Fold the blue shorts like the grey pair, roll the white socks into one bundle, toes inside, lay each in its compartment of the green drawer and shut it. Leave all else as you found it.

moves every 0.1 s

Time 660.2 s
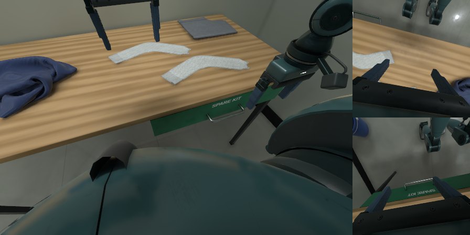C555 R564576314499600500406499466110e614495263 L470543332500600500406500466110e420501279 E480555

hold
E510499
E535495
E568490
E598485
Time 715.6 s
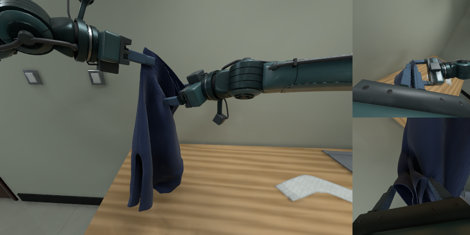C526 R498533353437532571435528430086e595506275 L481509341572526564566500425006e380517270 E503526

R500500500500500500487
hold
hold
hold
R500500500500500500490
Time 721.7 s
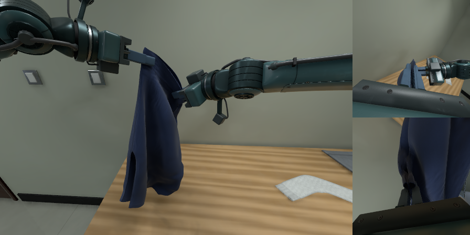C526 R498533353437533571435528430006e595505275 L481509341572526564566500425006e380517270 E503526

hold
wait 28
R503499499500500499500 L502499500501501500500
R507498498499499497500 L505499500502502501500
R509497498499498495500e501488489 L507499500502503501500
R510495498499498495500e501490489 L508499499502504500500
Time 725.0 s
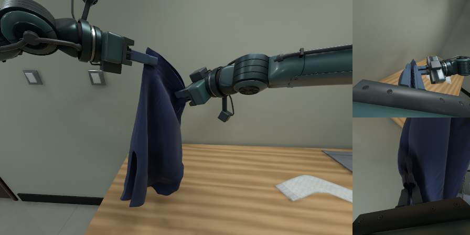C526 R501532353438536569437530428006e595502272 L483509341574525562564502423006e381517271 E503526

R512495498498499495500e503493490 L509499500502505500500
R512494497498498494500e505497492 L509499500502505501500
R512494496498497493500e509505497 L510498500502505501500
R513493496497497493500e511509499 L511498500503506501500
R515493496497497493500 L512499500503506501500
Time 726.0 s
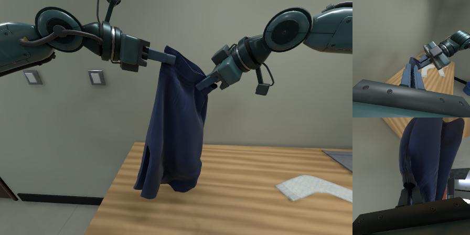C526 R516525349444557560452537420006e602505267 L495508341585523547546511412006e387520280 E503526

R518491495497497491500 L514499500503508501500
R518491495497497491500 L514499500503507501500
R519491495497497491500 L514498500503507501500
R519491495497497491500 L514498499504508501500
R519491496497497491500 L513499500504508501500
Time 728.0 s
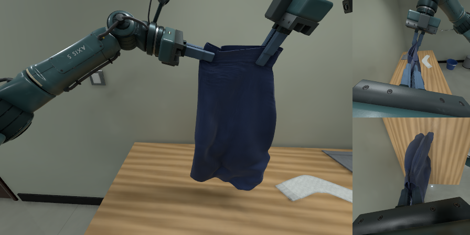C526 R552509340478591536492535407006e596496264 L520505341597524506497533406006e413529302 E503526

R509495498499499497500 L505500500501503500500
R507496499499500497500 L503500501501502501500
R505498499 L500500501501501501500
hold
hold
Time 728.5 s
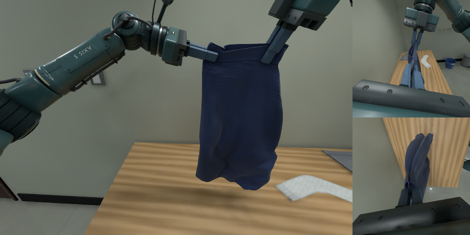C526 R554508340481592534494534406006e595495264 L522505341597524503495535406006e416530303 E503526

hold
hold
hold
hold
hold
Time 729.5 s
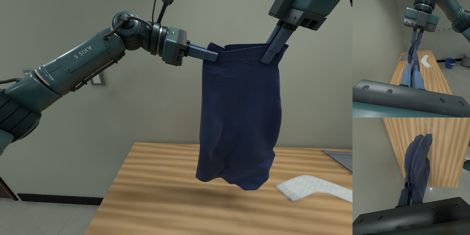C526 R554508340481592534494534406006e595495264 L522505341597524503495535406006e416530303 E503526

hold
hold
hold
hold
hold
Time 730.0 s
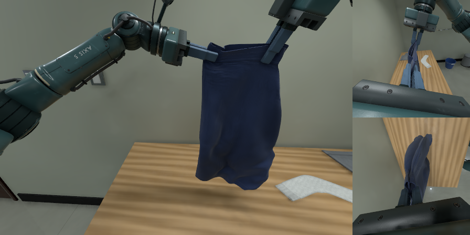C526 R554508340481592534494534406006e595495264 L522505341597524503495535406006e416530303 E503526

hold
hold
hold
hold
hold
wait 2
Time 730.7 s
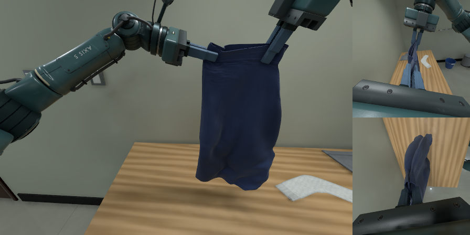C526 R554508340481592534494534406006e595495264 L522505341597524503495535406006e416530303 E503526

hold
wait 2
R502501505502500500500 L498503506502499500500
R502504511504500500500 L499506511503499500500
R503507516505500500500 L499508516505500501500
R503508518506499501500 L500509519506500501500
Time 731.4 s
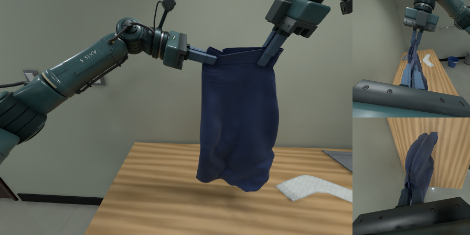C526 R555510345481590539494539408006e596496265 L523508345597523504494540408006e417531304 E503526

R504509521507499501500 L501510522507499500500
R504509523508500501500 L501511523508499500500e509504504
R503510524508500501500 L501512525508500500500
R503510525509499501500 L501512525508499500500
R503511525509499501500 L502513525508499500500
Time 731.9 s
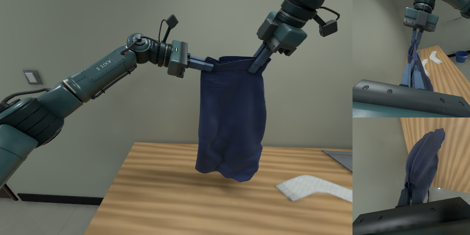C526 R556515356480584550495550414006e598500267 L524513356597522507495551414006e423535306 E503526

R503512524508499501500e506512507 L501514525508499500500
R503512522508500501500e506512507 L501514523508499500500
R502512521508500501500 L501514521507499500500
R502512518507500501500 L501514518506500500500
R502513514506499501500 L501514515505500500500
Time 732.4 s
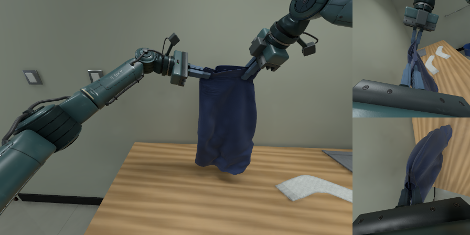C526 R557523368479576561495562421006e600505271 L526521369598520510495562422006e431539308 E503526

R501513510 L500514511504499500500
R501513506503500500500 L500514506
R500514502 L499515501
R500516497 L499516497
R500517492 L499517493
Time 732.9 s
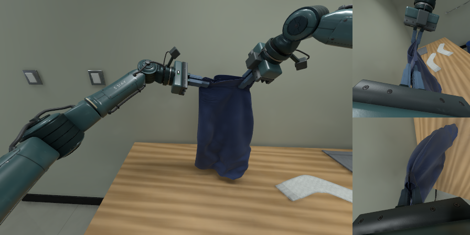C526 R558531369479574563495564423006e603509271 L526529370597520511496564423006e430544309 E503526

R500518489 L498518490501500500500
R500518486 L498519487
R500519484 L498519485
R500519482 L498520483
R499518480 L498519481
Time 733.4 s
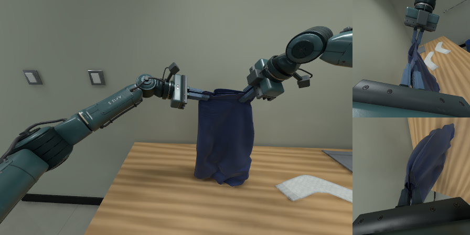C526 R557542361478574563495564423006e609512266 L525540362597519511496564424006e422552307 E503526

R499517479 L498518480
R500516479 L498517480
R500515479 L498515479
R500512478e512509488 L498513479
R499510478 L497511479
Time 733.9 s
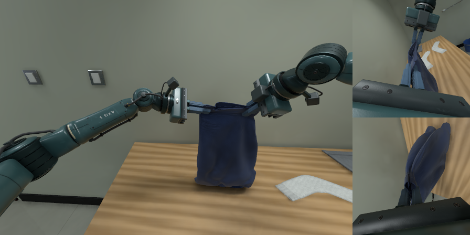C526 R556549350478574564495564424006e616515259 L525548351598519511496564424006e413557304 E503526

R500509478499500501500 L498510479499500501500e485498494
R500507476498500500500 L498508477498500501500e485495494
R500507474497500500500 L497507476497500501500e485494494
R499507472496500500500 L497507474496500501500
R499506472495500500500 L497506473496500501500
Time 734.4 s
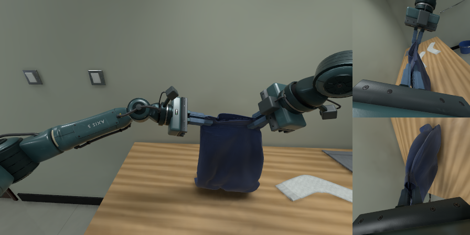C526 R555553338478576561495561421006e620518252 L524551339597520510495561421006e406555301 E503526

R500505472495500500500 L497506473496500501500
R500506471495500500500 L497506473495500500500
R500506472495500501500 L497506474495499501500
R500507473495500500500 L497507474495499501500
R500507473495500500500 L497508474496500501500
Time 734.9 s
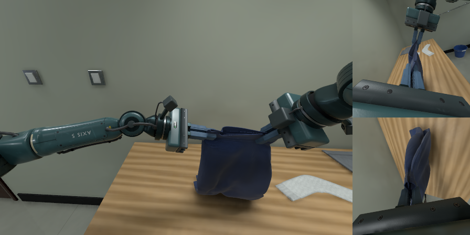C526 R554557323478582553495553416006e623520246 L523555323597521508496553415006e399550298 E503526

R499507472494500500500 L497509474495500501500
R499508471494500500500e506510492 L497509474495500501500
R500509470494500500500 L497509472495500501500e494474494
R500509470494500500500 L498510472494500501500
R500509471494500501500 L498510472494500501500
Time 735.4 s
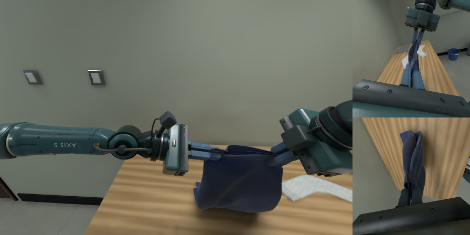C526 R553562309477586545494545411006e626525241 L523559310597522506495546411006e396540295 E503526

R500509472494500500500 L498510472494500502500
R500508473494500500500 L497510474495500502500
R500507475495500500500 L497509477495500501500
R499507479495500500500 L497509480495500501500
R500505483496500500500 L497507484496500501500
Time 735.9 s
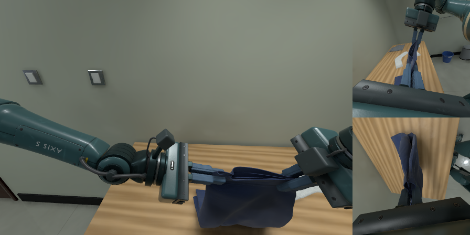C526 R552566295476590537494536407006e629529236 L522564296597523503495536407006e402518292 E503526

R501504486496500500500 L498506487497500502500
R501502492
R501500497
L498501500
hold
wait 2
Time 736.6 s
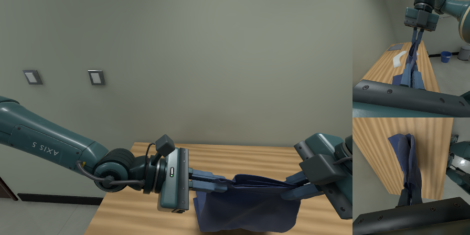C526 R552567292476591535494534406006e629530235 L522565293597524503494535406006e403516291 E503526

hold
E497503
E484521
E463548
E444574
E438583
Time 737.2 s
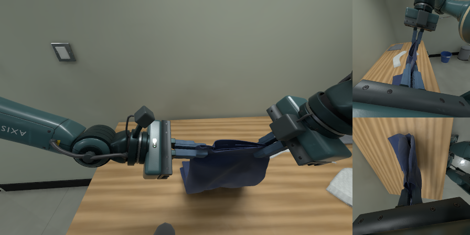C538 R541562301471591530509534406006e625524257 L510560297595524518509535407006e394510277 E494538

E449569
hold
hold
hold
R501499500
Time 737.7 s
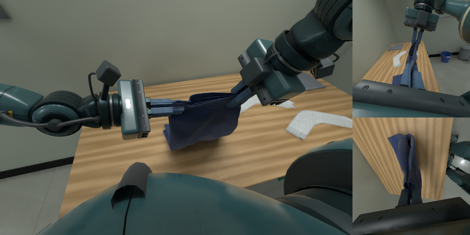C549 R530557308467591526522534409006e620520277 L500555300592524531522535409006e387505264 E486549

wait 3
R501500500 L499502500
R501505500e501508500 L499507500e502502499
R501513500e501516500 L498514500e501510498
R501520500e501522500 L498521500e500518499
R501525500e501523499 L498526500e500522502
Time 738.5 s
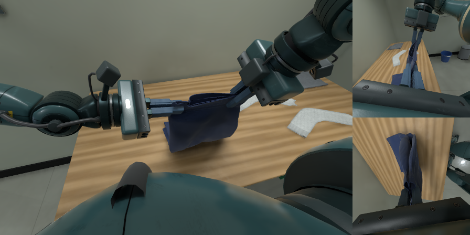C549 R530558308467591526522534409006e619520277 L500555300592524532522535409006e388505264 E486549

R501523500e501522499 L499525500e500521501
R501521500e501522499 L499523500e500520500
R501519500e500521499 L498521500e500520499
R501518500e500521499 L498520500e499519498
R501520500e500522499 L498522500e500520499
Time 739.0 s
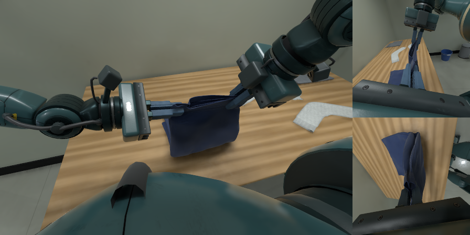C549 R530559308467591526522534409006e620521277 L500557300592524532522535409006e388505264 E486549

R501521500e500522499 L499522500e500520499
R501521500e501522499 L499523500e499521499
R501519500e500521499 L498520500e499520498
R501514500e500519500 L498515500e498518495
R501506500 Le498510495
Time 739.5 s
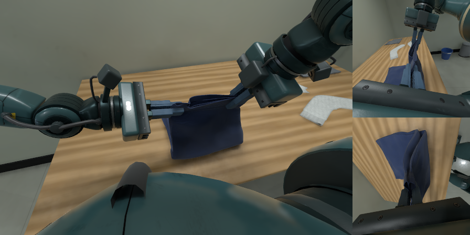C549 R530558308467591526522534409006e620520277 L500556300592524532522535409006e388505264 E486549

L499502500
hold
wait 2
L498501500
hold
hold
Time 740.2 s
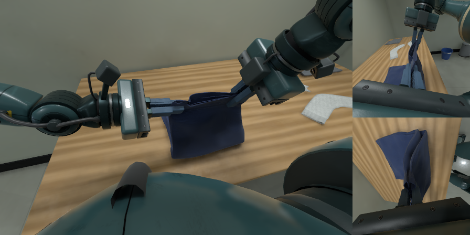C549 R530557308467591526522534409006e619520277 L500555300592524532522535409006e388505263 E486549

hold
hold
R500500504498500500500 L498502504498499500500
R499501509496500500500 L497503509496499499500
R498502512495500499500 L495503513495500499500
R497502514494500499500 L495502514494500499500
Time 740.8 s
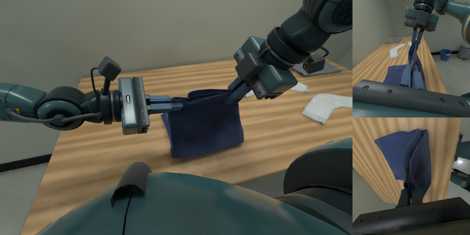C549 R529558312467592521522529407006e618518279 L499555304592524530523530407006e385511264 E486549

R496502515493500499500 L495503516493499499500
R496502516493499499500 L494503518493499499500
R496503518493499500500 L493504520493499499500
R495503518494500500500 L492504520493500498500
R496504518494500499500 L494504518494500498500
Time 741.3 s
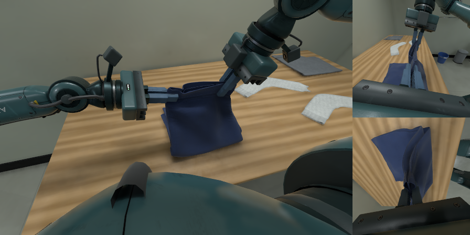C549 R527559320468594511523519405006e613513285 L497557313593525528524519405006e379540265 E486549

R496504518494500499500 L493505518494500499500
R496505519495500500500 L494506519495500500500
R496507519496500501500 L494508520496500500500
R495509520497500501500 L494510521496500499500
R494511521497500501500 L493512521496500499500
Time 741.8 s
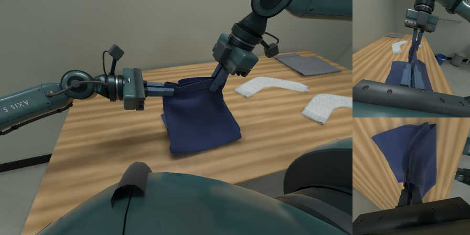C549 R524564331468595502523510403006e607511292 L494561324593525526524510403006e382551267 E486549

R495513522496500501500 L493514522496500500500
R495514522497500501500 L494516522497500500500
R495515522497500501500e486498513 L494517522497499500500
R495515521497500501500e485494511 L493517521497499499500
R495515519498500501500e484494511 L493516520497500500500
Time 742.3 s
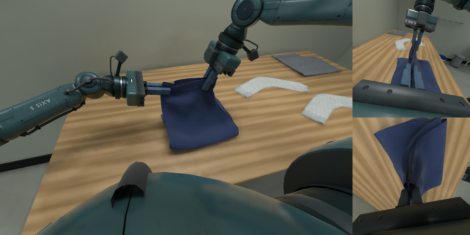C549 R521572343466594496524505403006e599510299 L491570335594525525524505403006e386559269 E486549

R496515518498500501500e486499511 L495516518497500500500
R497515517498500500500 L495515517498500500500
R496515517498500500500 L495516516498500500500
R496516517498500500500 L495517516498500500500
R496516516498500500500 L495518516497500500500
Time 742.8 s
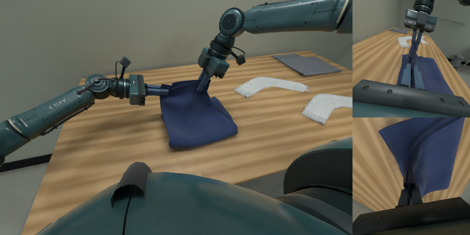C549 R519581352467594493524501403006e592511305 L489578344594526524524502403006e392565272 E486549

R496517515498500500500 L495518515
R496517515498500500500 L495518515498500500500
R497516514 L496518514498500499500
R497515513499500500500 L496517513498500499500
R498514512499501500500e487504508 L497515511498500500500
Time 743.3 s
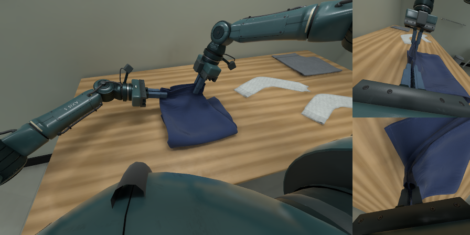C549 R517590359467594490524498403006e585516311 L487587352594525523524499403006e398571274 E486549

R498512511499501500500e485499507 L497513510
R498510509499500500500e486497505 L497510509498499500500
R499508506e490499504 L497508506
R499504504e494499502 L498505503
hold
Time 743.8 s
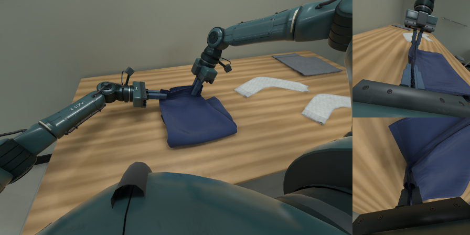C549 R516594362467594489524497403006e579515314 L486591355594525523525497403006e402572276 E486549

hold
R501499500
hold
R501500500500500500505 L500501500500500500510
L499501500500500501506
L499500501
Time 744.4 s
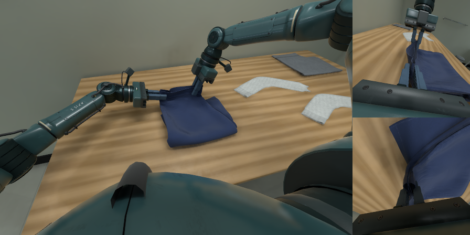C549 R517594362467594489524497403011e579515314 L486592355594526523525497403012e402572276 E486549

hold
R499499500499500500511 L501500500500501500511
hold
R499500501500500500500
hold
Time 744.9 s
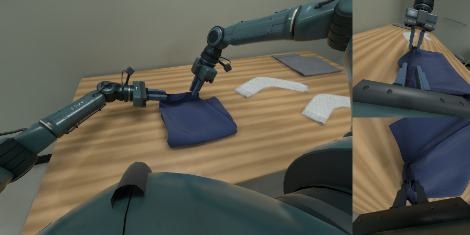C549 R516593363467594489524496403022e578515314 L486592355594526522524497403023e402572276 E486549

R500501500500500500512 L500500500499500500511
L500500501
R500500500
hold
R500500501500500500511 L500499500501500500512
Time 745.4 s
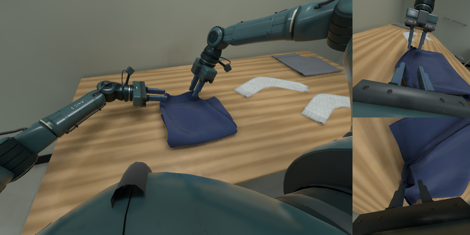C549 R516594363467594488524496403039e578516314 L486592356594526522524496403038e402572276 E486549

R500500501
R500499501500500500506 L499500501500500500507
R500497502 L496500501
R501494503500500500503 L493499501500500500503
R502488504 L487498501
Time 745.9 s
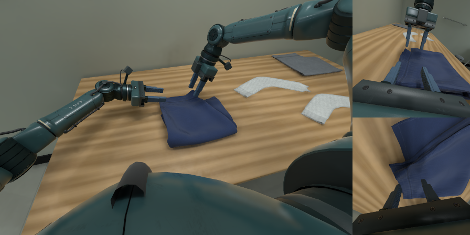C549 R517592364467594488524496403052e578515314 L484591356594526522524497403052e402572276 E486549

R502484505500500500504 L482496500500500500504
R503480506 L478495500
R504478505500500500504 L478494499500500499504
R505478504 L478494498
R506478503 L480493497500500500500
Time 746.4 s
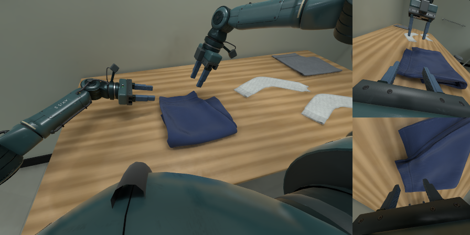C549 R519581366467594488524496403060e578512313 L472588355594526522524497403060e397570273 E486549

R507477502 L482488496
R509476501 L484481494
R511474499 L484474492
R513473498 L484468491e482482492
R513473497 L485465490
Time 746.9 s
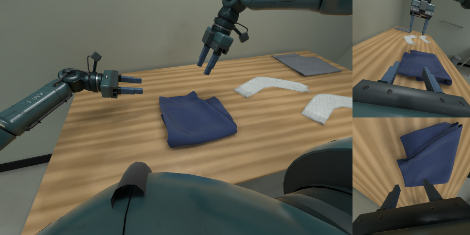C549 R524567366467594489523496403060e581508309 L463575351594526523524497403060e389565269 E486549

R513475497 L487466491
R511480498 L490472492
R508485499 L492478494
R504492499 L496488497
R501497500
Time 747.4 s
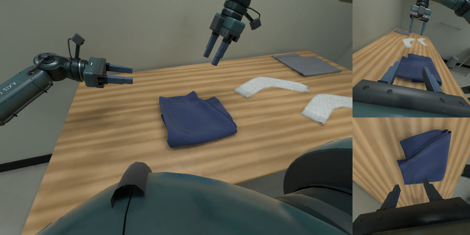C549 R529559365467594488523496403060e584504307 L459564348594526522524497403060e383558266 E486549

hold
hold
hold
hold
R500499500e498495499 L500498500
R500493500e498489499 L500492500e499491500
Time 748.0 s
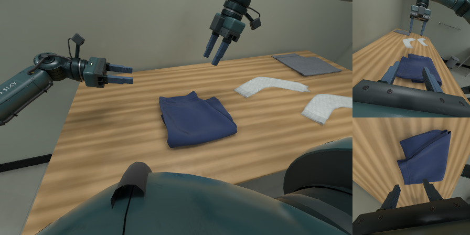C549 R529559365467594488524496403060e584504306 L459564348594526522524496403060e383559266 E486549

R500484500e500483499 L500484500e499483500
R500477500e500479499 L500478500e500479500
R500474500e500477499 L500475500e500477500
R500474500e500477499 L500475500e500477500
R500477500e500478500 L500477500e500478500
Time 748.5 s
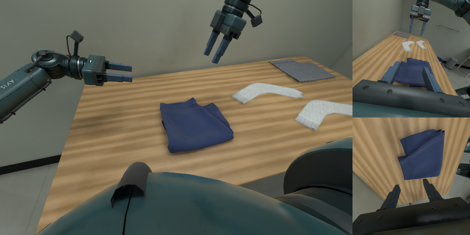C549 R529557365467594488523496403060e583504306 L459562348594526522524497403060e383559267 E486549

R500479500e500478500 L500479500e500478500
R500479500e500478500 L500479500e500478500
R500481500e501479500 L500481500e500479499
R500487500e501482500 L499487500e500483499
R500495500e501491500 L500495500
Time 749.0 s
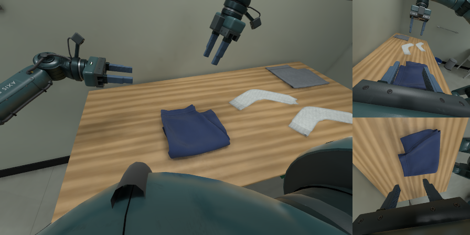C549 R529559365467594488524496403060e583504306 L459564348594526522524497403060e383559266 E486549

L500500500
hold
hold
hold
hold
B500499500
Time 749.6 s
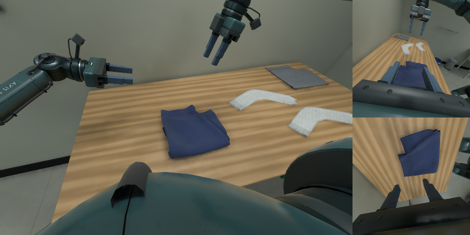C549 R529559365467594488524496403060e584503306 L459564348594526522524497403060e383558266 E486549

B500497500
B499495500
B499493500
B499491500
B500489500
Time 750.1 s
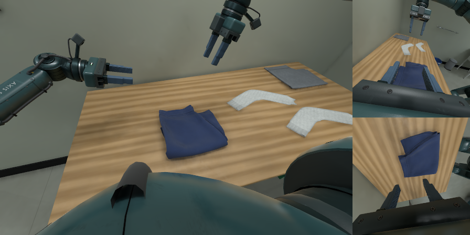C549 R529559365467594488524496403060e584503306 L459564348594526522524497403060e383558266 E486549

B499487500
B499485500
B499483500
B499481500
B499479500
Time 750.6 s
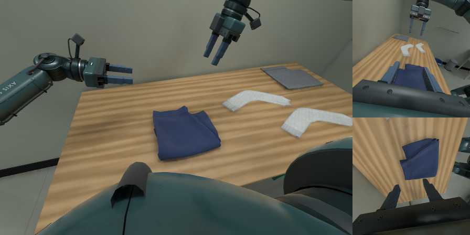C549 R529559365467594488524496403060e584503306 L459564348594526522524497403060e383558266 E486549

B499478500
B498477500
B498475500
B498473499
B498471499
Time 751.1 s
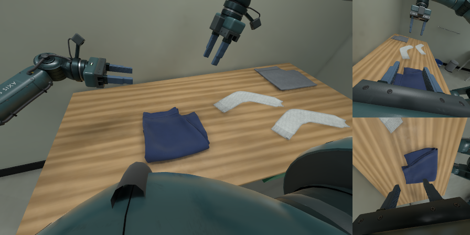C549 R529559365467594488524496403060e584503306 L459564348594526522524497403060e383558266 E486549

B498470500
B498469500
B498468500
B498466500
B498465500
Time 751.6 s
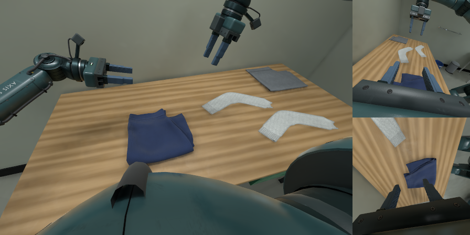C549 R529559365467594488524496403060e584503306 L459564348594526522524497403060e383558266 E486549

B498464500
B498463500
B498462500
B498461499
B497461499
